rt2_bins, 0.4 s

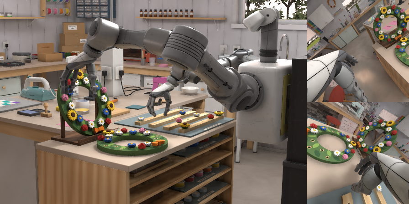R 608 -133 955, 1 0 -100, 70 72 1, 36, tips 14 24 134, 26 77 135, 7 76 135, -11 43 71. L 523 497 1152, 0 0 -100, -100 0 0, 104, tips 9 10 133, 25 -112 135, 6 -113 135, -11 -113 131. Base. Camera -546 1704 1421, 53 -82 -19, -84 -54 1

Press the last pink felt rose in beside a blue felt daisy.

0 119 53 127 128 127 113 168 128 128 128 128 128 128 128 128 128 128 128 128 128 128 128 128 128 128 0 128 128 128 128 128 128 128 128 128 128 128 128 128 128 128
